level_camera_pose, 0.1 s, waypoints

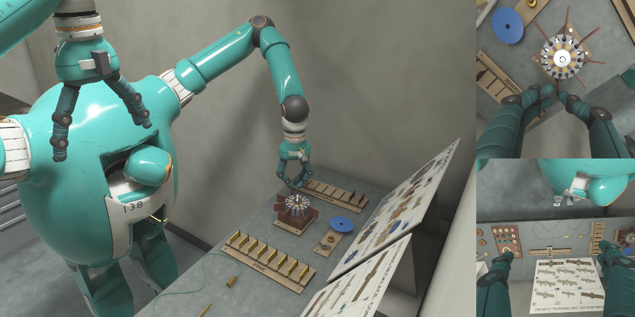R -217 223 493, 1 100 0, 61 -1 79, 126, tips 0 -75 146, 12 74 147, -12 74 147. L 156 558 854, 5 100 2, -99 5 -16, 7, tips 0 12 145, 12 -12 147, -12 -12 147. Base. Camera 660, -1 48 87, 100 2 0
R446556373501600500561499579126t500500500i500500500m500500500 L539640464505600502401505484007t500500500i500500500m500500500 B500500500

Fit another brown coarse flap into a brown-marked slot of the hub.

R446556373500600500561500579126 L545639464504600502410504457008 B500501500
